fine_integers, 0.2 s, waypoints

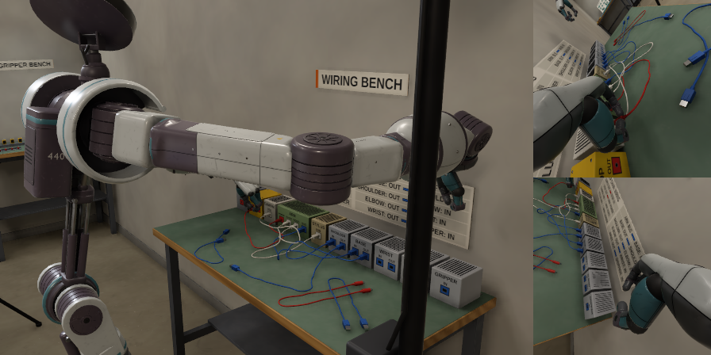R 763 -584 305, 15 -13 -98, 63 77 0, 14, tips 24 34 133, 26 83 136, 9 55 93. L 726 285 71, 29 0 -96, -6 100 -2, 0, tips 24 -45 133, 28 -71 136, 9 -56 78. Base. Camera -370 -1276 739, 58 77 -27, 80 -60 -2
76265,-58403,30472,9909,27809,-1009,1449,2390,3379,13334,2567,8278,13556,872,5458,9259,72590,28462,7053,-895,28426,-179,0,2400,-4486,13343,2770,-7141,13563,861,-5629,7812,0,0,0

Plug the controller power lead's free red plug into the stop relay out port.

76244,-58380,30542,9910,27809,-1010,1406,2390,3305,13335,2498,8210,13548,873,5460,9269,74000,33660,6053,-1008,28408,-167,0,2500,-5136,12993,2824,-6391,13113,863,-5639,7815,38,2,5
